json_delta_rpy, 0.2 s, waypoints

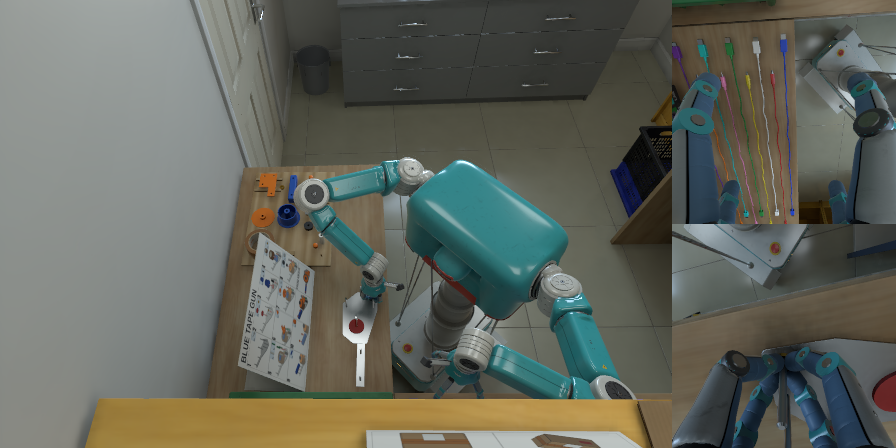R 300 -156 18, -1 -1 -100, 99 -17 0, 6, tips 0 -9 121, 10 0 122, 0 10 122, -11 0 122. L 391 234 305, 0 0 -100, 0 -100 0, 126, tips 0 73 123, 73 0 123, 0 -73 123, -73 0 123. Camera 773 310 1476, -33 -44 -83, -75 66 -5

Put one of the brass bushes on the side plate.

{"right": {"position": {"x": -0.3, "y": 0.0, "z": 0.3}, "grip": 0.00, "thumb": {"thumb_x": 0.0, "thumb_y": 22.0, "thumb_z": -19.0}, "index": {"index_x": -34.0, "index_y": 0.0, "index_z": -34.0}, "middle": {"middle_x": 0.0, "middle_y": -34.0, "middle_z": -33.0}, "ring": {"ring_x": 34.0, "ring_y": 0.0, "ring_z": -32.0}}, "left": {"position": {"x": -0.1, "y": -0.1, "z": 0.0}}}
